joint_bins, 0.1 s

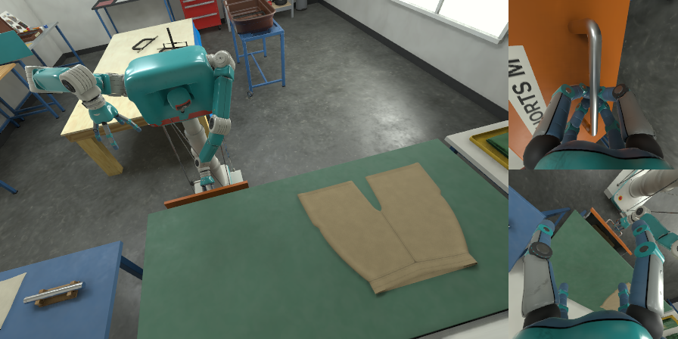R joints 120 53 -90 81 -57 97 142, 475 -175 686, 0 0 -100, 0 100 0, 126, tips 0 -73 123, 72 0 123, 0 72 123, -72 0 123. L joints 58 -9 -134 58 -165 67 7, 415 17 83, 78 -1 -62, -44 -71 -55, 1, tips 0 8 120, 6 0 118, 0 -7 118, -4 0 120. Torso joints 508. Base. Camera 1242 231 1190, -65 5 -76, 22 97 -12

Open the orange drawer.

128 128 128 129 128 128 128 255 128 128 128 128 128 128 128 128 128 128 128 128 128 128 128 128 128 128 128 0 128 128 128 128 128 128 128 128 128 128 128 128 128 125 128 128
